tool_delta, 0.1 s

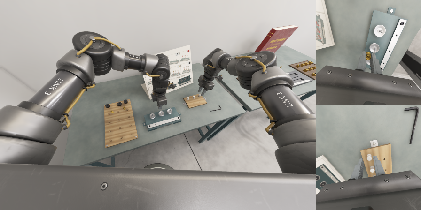R 327 587 543, 0 100 0, 30 0 -95, 29. L 10 546 388, 0 100 0, 30 0 -95, 14. Base. Camera 644, 0 81 59, 100 0 0

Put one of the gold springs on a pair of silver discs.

R500500500 L547515489500500500486 B500500500
